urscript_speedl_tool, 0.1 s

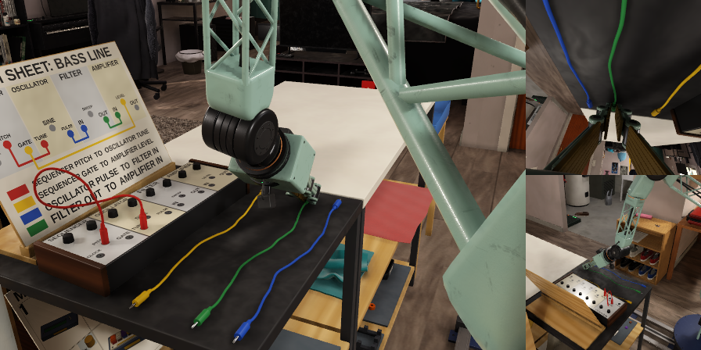R 81 451 947, 35 64 69, -89 0 46, 11. Camera 1298, -1 40 92, 100 2 0

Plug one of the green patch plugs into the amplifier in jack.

speedl(in_tool([-0.057, 0.006, -0.045, -0.08, 0.00, 0.08]), a=5)
rq_move(255)
